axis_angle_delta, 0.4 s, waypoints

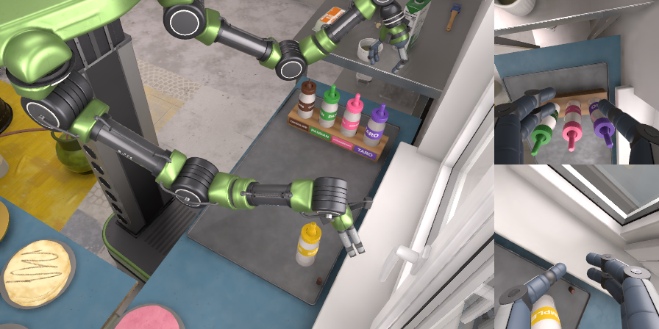R 790 17 166, 54 0 -84, 59 -71 38, 27, tips 0 -23 145, 12 21 146, -12 21 147. L 583 602 262, 0 0 -100, 99 -14 0, 57, tips 0 38 145, 12 -37 146, -12 -36 147. Base. Camera 859 -531 1137, -36 49 -79, 81 59 -1

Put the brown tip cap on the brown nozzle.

right position: -1.8 -4.6 -3.1; rotation: 0.24 0.53 -0.81 30.0; gripper: 2.7; thumb: 0.0 0.0 0.0; index: 0.0 0.0 0.0; middle: 0.0 -0.1 0.0
left position: 0.0 0.0 0.0; gripper: 5.8; thumb: 0.0 0.0 0.0; index: 0.0 -0.1 0.0; middle: 0.0 -0.1 0.0
base: 0.0 0.0 0.0
